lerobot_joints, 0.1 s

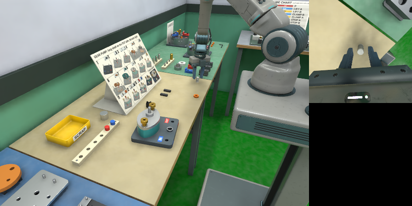R joints 24 50 -22 113 43 25 -27, 400 -306 38, 0 0 -100, -78 -63 0, 36. Torso joints 616. Base. Camera 177 831 550, 34 -78 -52, -92 -40 0
{"j1.pos": 23.9, "j2.pos": 49.7, "j3.pos": -22.3, "j4.pos": 113.4, "j5.pos": 42.8, "j6.pos": 25.1, "j7.pos": -27.5, "grip.pos": 33, "t1.pos": 616.4, "forward.pos": 0.0, "left.pos": 0.0, "turn_left.pos": 0.0}

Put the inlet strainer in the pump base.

{"j1.pos": 24.0, "j2.pos": 49.8, "j3.pos": -22.2, "j4.pos": 113.3, "j5.pos": 42.8, "j6.pos": 25.0, "j7.pos": -27.5, "grip.pos": 20, "t1.pos": 616.3, "forward.pos": -0.1, "left.pos": 0.0, "turn_left.pos": 0.0}
